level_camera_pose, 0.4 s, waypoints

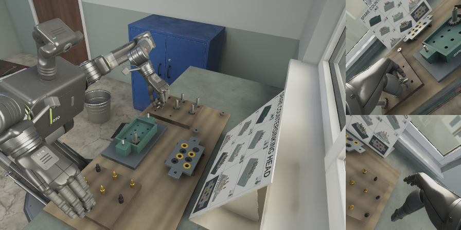R -212 468 316, 0 100 0, 90 0 -43, 96, tips 15 -12 123, 21 106 124, 4 106 125, -13 107 122, -28 104 102. L -37 574 838, 5 100 -3, -83 6 56, 9, tips 15 -29 124, 16 -64 125, 6 -43 74, -10 -40 66, -21 -39 59. Base. Camera 633, 3 60 80, 100 -5 0
R447617329500600500590500457096t500500500i500500500m500500500r500500500l500500500 L491644460505600497417506556009t500500500i500500500m500500500r500500500l500500500 B500500500

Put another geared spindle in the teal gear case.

L491645460505600497417506556009m501500500
